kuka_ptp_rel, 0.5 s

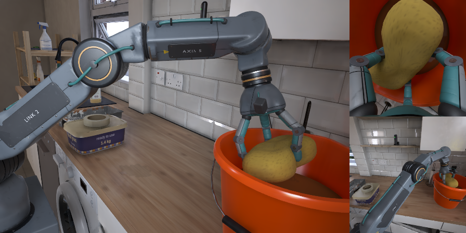R joints 41 43 41 -41 95 -161, 537 -476 246, 7 -33 -94, -2 94 -33, 86, tips 0 -53 147, 44 26 147, -43 26 147. Torso joints 502. Camera 71 -705 461, 61 73 -29, 78 -63 5

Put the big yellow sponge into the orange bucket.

PTP_REL {A1 1.99, A2 3.43, A3 0.34, A4 3.73, A5 -2.95, A6 -0.12}
GRIP(89.2)
SET_thumb({thumb_x 0.0, thumb_y -5.4, thumb_z 0.0})
SET_index({index_x 5.1, index_y 2.2, index_z 0.0})
SET_middle({middle_x -4.6, middle_y 2.9, middle_z 0.0})
